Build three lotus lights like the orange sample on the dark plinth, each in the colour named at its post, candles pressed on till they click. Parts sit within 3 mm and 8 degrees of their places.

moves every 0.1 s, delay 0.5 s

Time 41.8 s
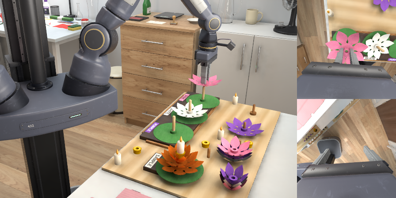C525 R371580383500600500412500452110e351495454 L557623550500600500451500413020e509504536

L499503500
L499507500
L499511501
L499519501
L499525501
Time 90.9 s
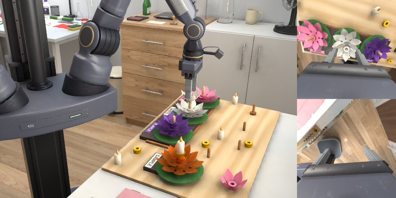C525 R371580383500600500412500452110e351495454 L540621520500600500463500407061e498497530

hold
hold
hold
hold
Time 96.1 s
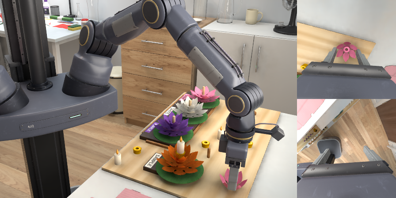C525 R371580383500600500412500452110e351495454 L557641425500600500467500406062e511537470

hold
L500489503
L500478507
L499472521
L499474536
L500482547
L500489552500501500500
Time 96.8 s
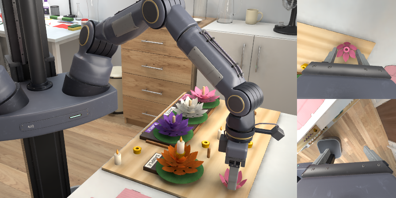C525 R371580383500600500412500452110e351495454 L557640425500600501467500406061e511537470

L500493554
L499493555
L499493554
L499493556
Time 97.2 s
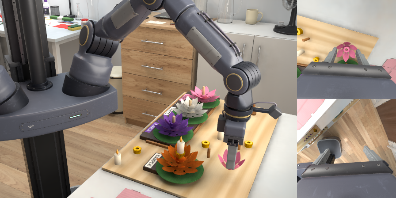C525 R371580383500600500412500452110e351495454 L557630435500600500467500406061e509527477

L499493554500501501500
L500493555
L500493554
L499493555
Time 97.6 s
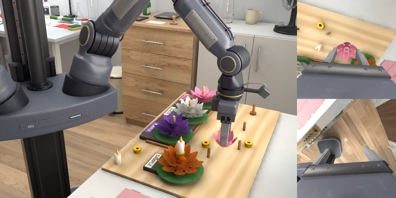C525 R371580383500600500412500452110e351495454 L557627458500600500466500406061e510516490

L499493554501501500500
L499493554
L499493554
L499493555
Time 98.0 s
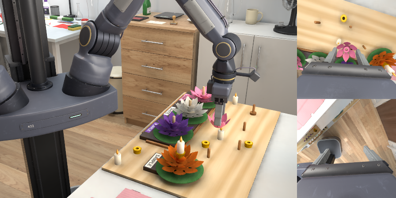C525 R371580383500600500412500452110e351495454 L557624481500600500465499406061e510509504

L499494553500501500500
L499494554
L500493555
L499493553
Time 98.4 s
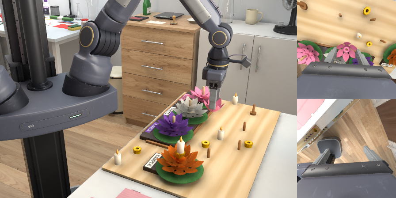C525 R371580383500600500412500452110e351495454 L557621503500600500464500407061e508504516

L499493552
L500495550
L499503536500501500500
L499510521
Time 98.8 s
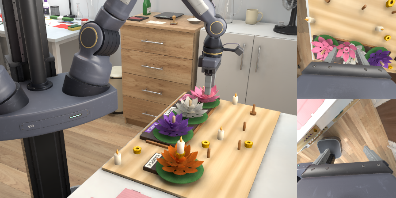C525 R371580383500600500412500452110e351495454 L557619526500600500463500407061e505501527

L500508510
hold
L499500501
hold
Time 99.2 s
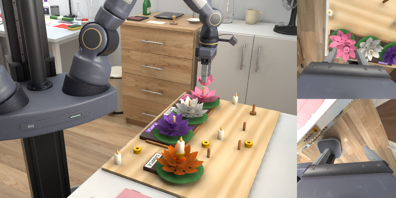C525 R371580383500600500412500452110e351495454 L557617547500600500463500407061e505501534

hold
hold
L499499500
L499499499
hold
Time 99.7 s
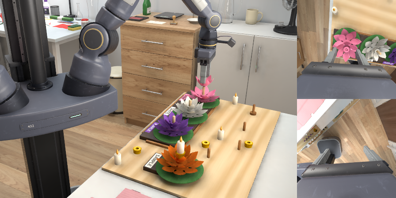C525 R371580383500600500412500452110e351495454 L557620551500600500463500407061e507503534

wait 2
L500501501
L500502501
L500505501
L499508500
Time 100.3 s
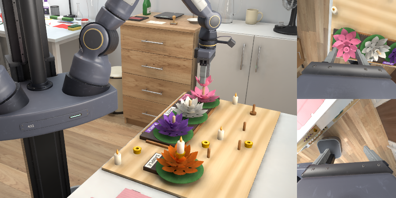C525 R371580383500600500412500452110e351495454 L557619550500600500463500407061e507503534

L499512500
L499514500
L499516501
L499516501500500500508
L499510501
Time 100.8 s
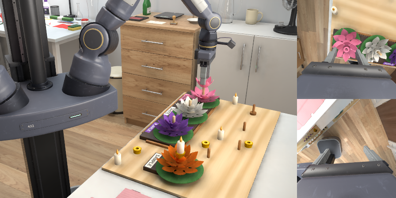C525 R371580383500600500412500452110e351495454 L557622551500600500463500407061e509504534

L499503500
hold
hold
hold
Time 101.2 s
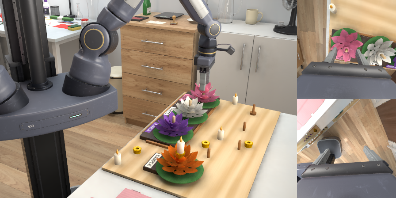C525 R371580383500600500412500452110e351495454 L557628551499600500463500407061e512506534

L500488499
L502476495500500499497
L506471481
L510475466500500500500
L514487455
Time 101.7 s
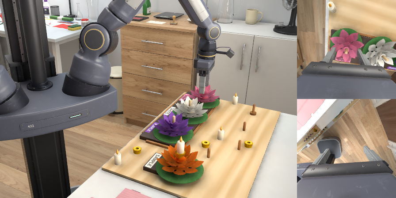C525 R371580383500600500412500452110e351495454 L557629550499600500463500407069e514508533

L516498450500500500497
L516504449
L516505449500500500497e512510473
L516504448
